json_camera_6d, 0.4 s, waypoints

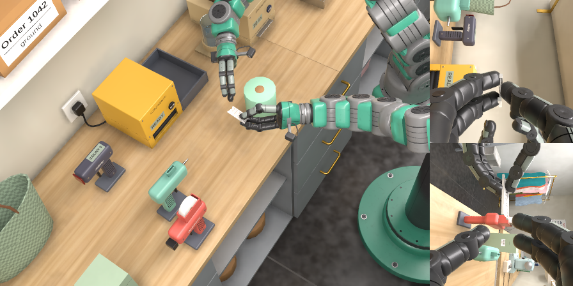R 41 -140 1559, 5 96 -29, -15 -28 -95, 22, tips 0 -20 145, 12 19 147, -12 19 147. L 84 -70 1523, -100 6 3, -6 -53 -85, 0, tips 0 6 145, 12 -8 146, -12 -8 146. Camera 1516, -13 -51 -85
{"right": {"position": [0.041, -0.140, 1.559], "rotation": [0.987, -0.096, -0.132, -0.154, -0.276, -0.949], "gripper": 0.022, "thumb": [0.000, -0.020, 0.145], "index": [0.012, 0.019, 0.147], "middle": [-0.012, 0.019, 0.147]}, "left": {"position": [0.084, -0.070, 1.523], "rotation": [0.037, 0.848, -0.529, -0.062, -0.527, -0.848], "gripper": 0.000, "thumb": [0.000, 0.006, 0.145], "index": [0.012, -0.008, 0.146], "middle": [-0.012, -0.008, 0.146]}}

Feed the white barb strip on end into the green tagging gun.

{"right": {"position": [0.046, -0.130, 1.559], "rotation": [0.989, -0.148, -0.017, -0.085, -0.469, -0.879], "gripper": 0.023, "thumb": [0.000, -0.020, 0.145], "index": [0.012, 0.019, 0.147], "middle": [-0.012, 0.020, 0.147]}, "left": {"position": [0.084, -0.071, 1.523], "rotation": [0.039, 0.851, -0.524, -0.056, -0.522, -0.851], "gripper": 0.000, "thumb": [0.000, -0.014, 0.133], "index": [0.012, 0.008, 0.139], "middle": [-0.012, 0.007, 0.139]}}
